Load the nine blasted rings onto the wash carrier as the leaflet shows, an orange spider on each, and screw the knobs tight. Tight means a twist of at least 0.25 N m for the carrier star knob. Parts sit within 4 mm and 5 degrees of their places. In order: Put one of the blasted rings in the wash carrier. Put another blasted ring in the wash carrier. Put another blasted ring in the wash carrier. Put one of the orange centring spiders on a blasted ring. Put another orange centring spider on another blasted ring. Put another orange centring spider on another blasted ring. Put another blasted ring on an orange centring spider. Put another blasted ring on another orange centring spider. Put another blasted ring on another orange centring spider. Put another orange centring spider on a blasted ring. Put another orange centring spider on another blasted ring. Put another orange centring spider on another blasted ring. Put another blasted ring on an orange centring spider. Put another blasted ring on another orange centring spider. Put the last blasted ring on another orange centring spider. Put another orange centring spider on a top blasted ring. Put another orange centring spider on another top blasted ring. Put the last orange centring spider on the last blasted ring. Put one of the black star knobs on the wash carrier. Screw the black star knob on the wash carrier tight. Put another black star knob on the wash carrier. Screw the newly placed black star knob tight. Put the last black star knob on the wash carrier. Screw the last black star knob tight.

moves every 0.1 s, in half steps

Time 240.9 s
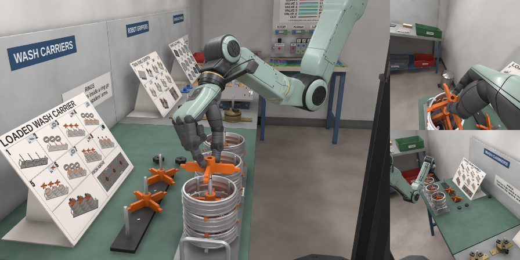C520 R507578429519594472420498440008t521536649i521573650m508554576r486551568e584563508

R500524500
R500532500
R501540502t500513496
R501534502
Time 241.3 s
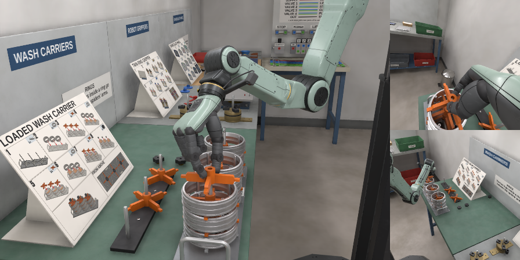C520 R507585429519594472420499440008t521536649i521573650m508554576r486551568e586564509

R500526500
R500516500
R500510500
hold
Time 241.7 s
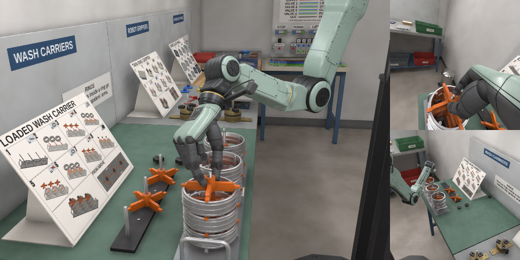C520 R507589429519594472420498440008t520536648i521573650m508554576r486551568e587564510

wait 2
Rt501507499i501493498
Rt500499500i500499500
Ri500501500
hold
Rt500500499i500501500
Rt500499500i500501500
Rt500495500i499505500m500500501r500500501
Rt500492500i499510499m500499506r500498506
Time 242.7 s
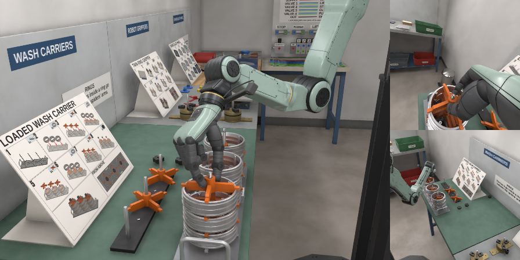C520 R507589429519594472420498440013t520533649i521577651m508554576r486551568e587564510

Rm500499505r500499506
Rt500497500m500499509r500499507
Ri500501500r500499506
R500490500t500498500i499503500m500500503r500499505
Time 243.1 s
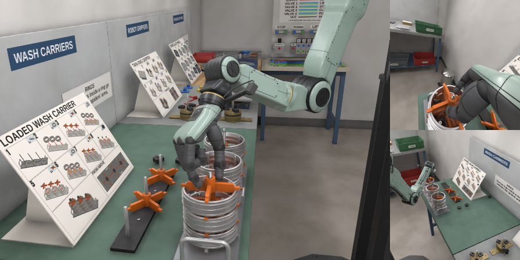C520 R507589429519594472420498440023t520527648i520585650m508552586r487549576e587564510

R500476500t500497500i499503500m500500503r500499503
R498462501
R498450504500502500500m500500503r500500501
R484452515500508500500
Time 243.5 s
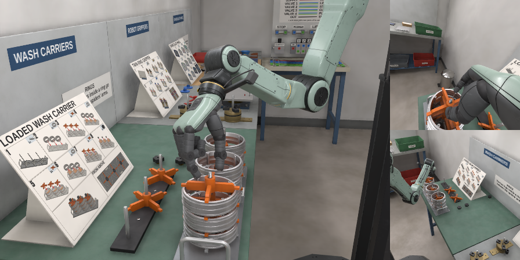C520 R507582429519594472420498441027t519524648i519588650m508552589r487548579e585563509

R462466533500518500500
R446484551500528497500
R433500563502534499500
R428514567500536500500
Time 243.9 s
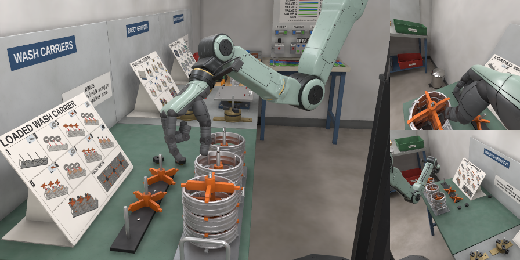C520 R496577439514594469410499457027t520524648i519589650m508552589r486549580e582562511

R426524568500536500500
R428534567500536500500
R429544566500538500500
R433556563503536500500
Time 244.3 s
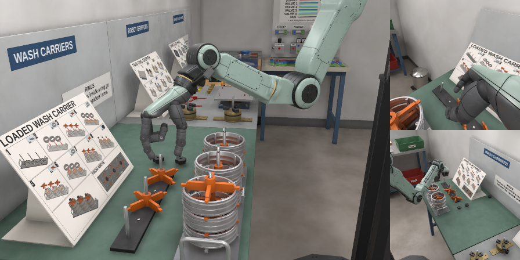C520 R479585454506594465401500484027t520524648i519589650m508552589r486549580e580562514

R436566558503532500500
R448576547501528502500
R462586536501522502500
R480584523501512502500
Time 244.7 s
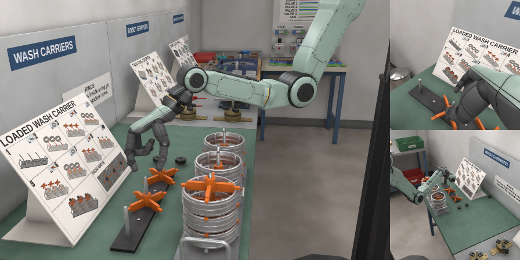C520 R467601465499594466400501504027t520524648i519589650m508552589r486549580e578562516

R492574509500506503500
R498556501
R502536499
R502520499
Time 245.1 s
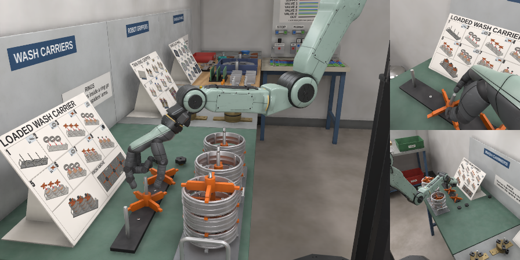C520 R466613466498594466400500507027t520524648i519589650m508552589r486549580e579562517

hold
hold
hold
hold
hold
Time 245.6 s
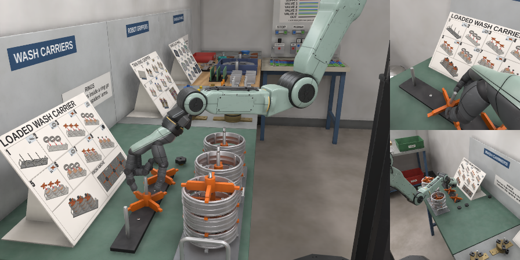C520 R466614466497594466400500507027t520524648i519589650m508552589r486549580e579562517

R500510500t500503500i500497500
R500520500t500505500i500495500
R500524500
R500522500t500504500i501495500
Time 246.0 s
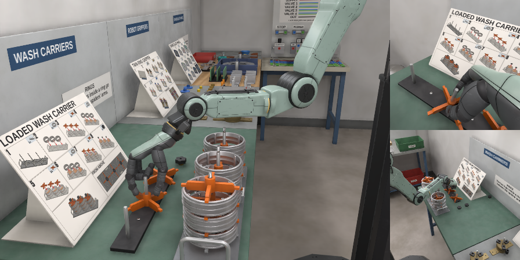C520 R466618466498594466400500507021t520528648i520585650m508552589r486549580e579562517

R500516500t500503500i501495500
R501512502t500503500
Rt500503500i500496500
R500502500t500504500i500496500
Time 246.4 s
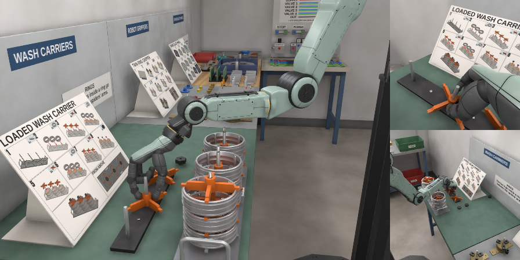C520 R466621466497594466400500507015t520532649i521579650m508552589r486549580e579562517

Rt500504500i500496500
Rt499504500i500495500
Rt499504500i500495500
Rt500499500i501495500
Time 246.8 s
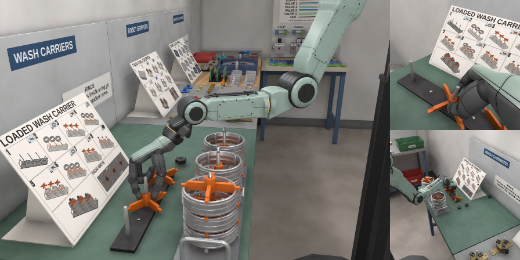C520 R466620466497594466400500507009t519535649i521575651m508552589r486549580e579562517

Rt501503499i501496499
Rt501509497i501492497m500500497r500500497
Rt501514496i501490496m500500496
Rr500500496
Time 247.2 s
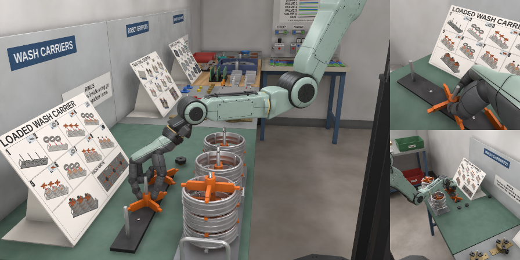C520 R466621466497594466400500507008t520536648i521574650m508552586r486549577e579562517

Rt501512497i502489497m500500496r500500497
R500494500m500500496r500500497
R500486500m500500496r500500497
R500472500m500500496r500501497
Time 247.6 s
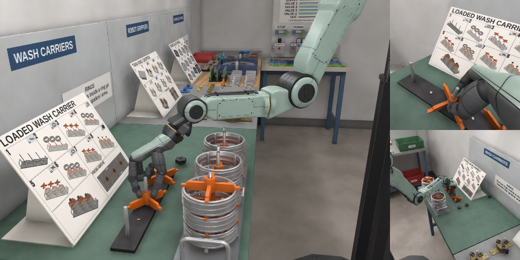C520 R466619466497594466400500507008t520536648i521574650m508552582r487549573e579562517

R500458500
R500440500m500500496r500501497
R500426500
R500424500m500501497r500501497
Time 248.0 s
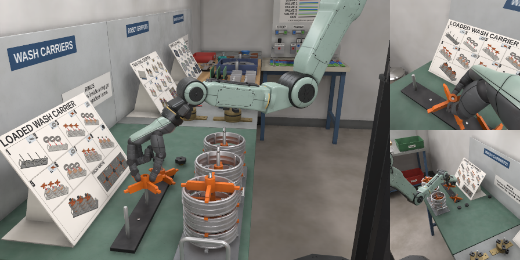C520 R466605466497594466400499507008t520536648i521574650m508552577r486550570e579562517

R504430499502498499500
R520436500502492499500
R540440500499484498500
R560442500499476498500r500501499
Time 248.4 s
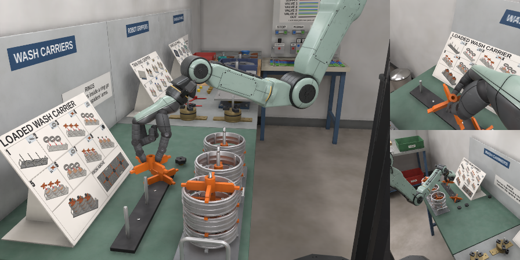C520 R472591466500594466400499499008t520536648i521574650m508553576r486551568e580563517

R574442499500468500500
R583446497502466499500
R585452496500464497500
R585458496499464496500
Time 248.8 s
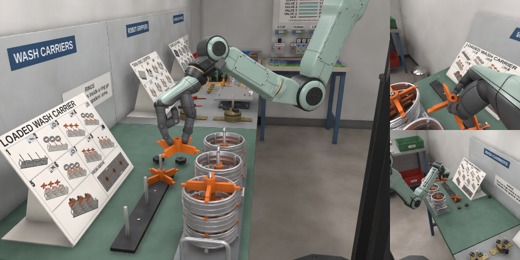C520 R491579465508594467403499474008t520536648i521574650m508553576r486552567e586566520

R586464498500464497500
R583468497499464498500
R579476498498466497500
R566490498500472497500
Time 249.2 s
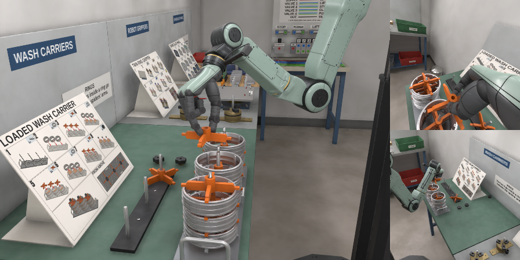C520 R509573465515594470413499451008t520536648i521574650m508553576r486552567e592568522

R552502499500478497500
R530510497500486497500
R514512499
R504510499499498498500
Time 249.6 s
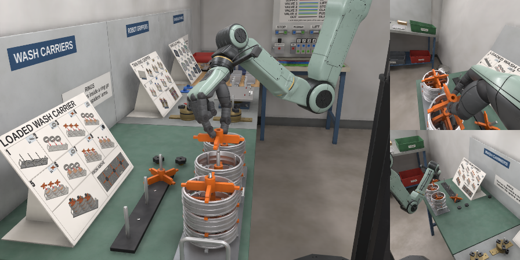C520 R515575465519594472417500444008t520536648i521574650m508553576r486552567e595569523

R500502500499498498500
hold
R500500500
hold
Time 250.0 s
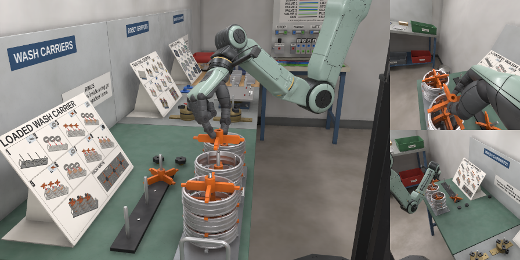C520 R515575465519594472417500444008t520536648i521574650m508553576r486552567e595569524

hold
hold
R501506502498500501500
R500514503
R500516503500500503500t502511497m500501500
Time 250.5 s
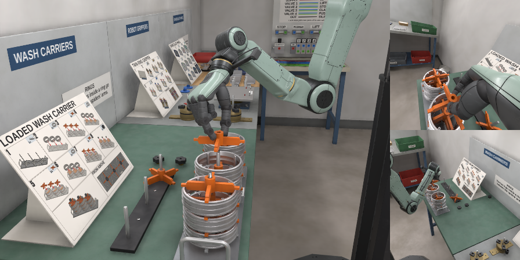C520 R515577465519594471417500444008t520536648i521574650m508553576r486552567e596569524

R500516500
R502522499
R500528500
R500534500
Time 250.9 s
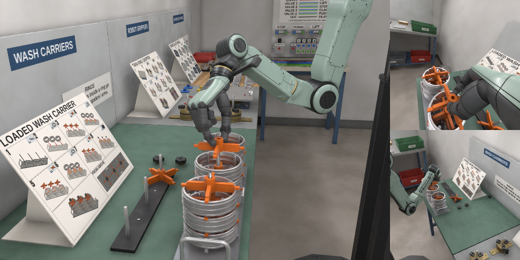C520 R515582465518594471417499444009t521536648i521574650m508554576r486552567e599570525

R500536500
R500530500
R500522500
R501516502
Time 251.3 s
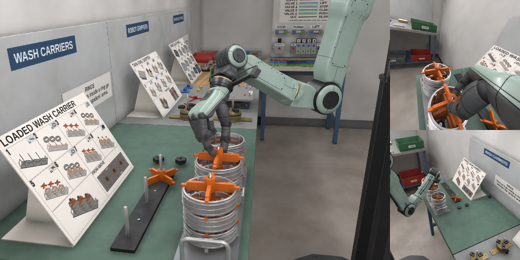C520 R515588465518594471417499444009t521536648i521574650m508554576r486552567e602571526

R500510500
hold
hold
Rt501509498i501491497
R500500500t500503499i500497499
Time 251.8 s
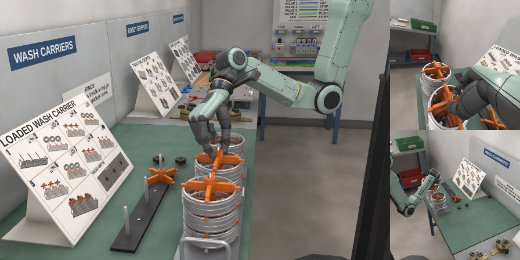C520 R515589465518594471417499444009t521536648i521574650m508554576r486552567e602571526

Rt500499500i500501500
hold
Rt500499500i500501500
Rt500499500i500501500
Rt500497500i500503500
Rt500493500i499508500m500499503r500499503
Rm500499504r500499506
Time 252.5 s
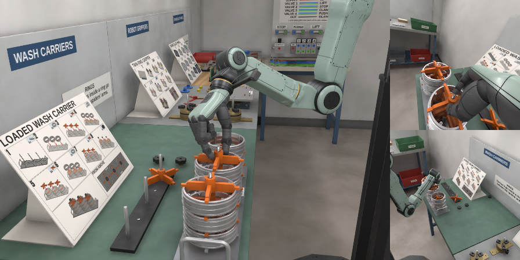C520 R515589465518594471417499444018t520530648i521581650m508554578r486551569e602571526

Rt499496500i499505500m500500507r500499506
Rm500500507r500499507
R500492500t499498501i499503500m499500507r500499506
R500482500t499496501i499504500m499500503r500498505
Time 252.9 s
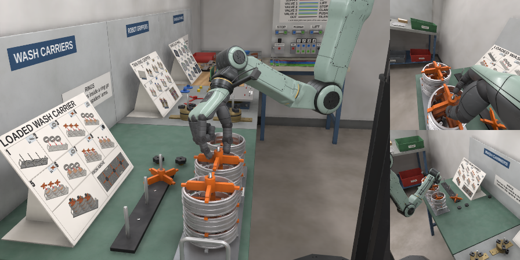C520 R515588465518594471417499444024t519527649i520586650m508553586r487550578e602571526

R498470501m500500503
R492464506500502500500t500498500i500502500m500500502
R478470521499510498500
R459484539499520498500m500499502
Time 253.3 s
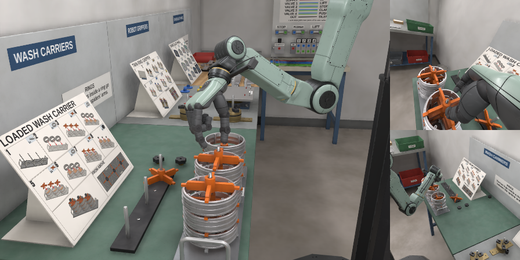C520 R511582468517594470414499449028t519524649i520589650m508553588r487548579e599570525

R443500553500526500500
R433514561502530499500
R431524565502534499500
R431530565500534500500
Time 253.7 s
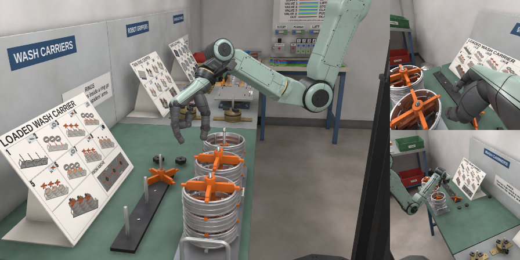C520 R496585482510594467405500470027t519524649i520589650m508552590r487548579e595569527

R431536562501532502500
R433542561501532502500
R436548558501532502500
R439554556503530500500
